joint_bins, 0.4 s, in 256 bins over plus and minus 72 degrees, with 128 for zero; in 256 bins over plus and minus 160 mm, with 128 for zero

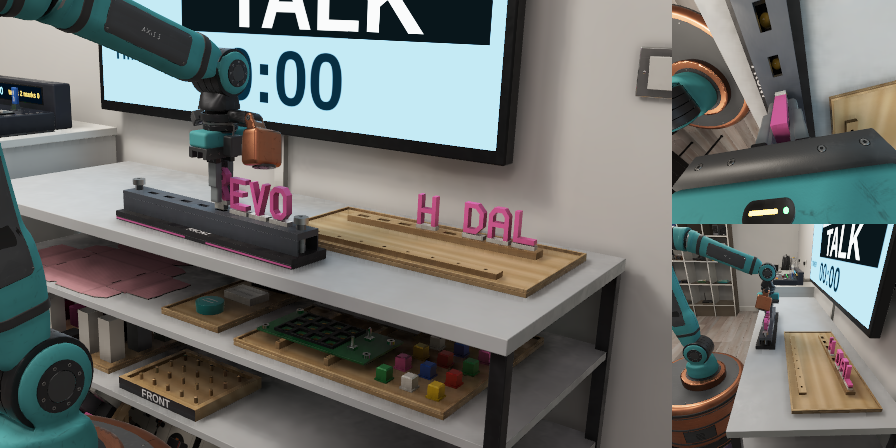R joints -29 -16 127 0 69 93, 415 200 90, 0 0 -100, 90 44 0, 14. Base. Camera 14 -1197 416, 40 88 -25, 91 -41 3

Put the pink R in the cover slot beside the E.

128 129 130 128 125 128 1 128 128 128
